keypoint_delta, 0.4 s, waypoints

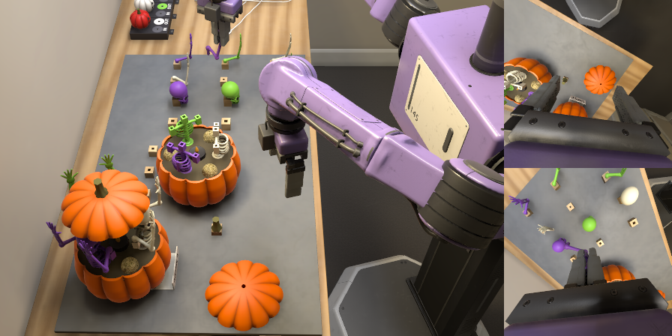R -88 857 1141, -2 100 2, 90 2 -43, 7. L 47 808 682, 0 100 0, 25 0 -97, 94. Base. Camera 1100, -1 76 65, 100 2 0

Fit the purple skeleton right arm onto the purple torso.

R450464381517500505491499489 L500500500 B500500500
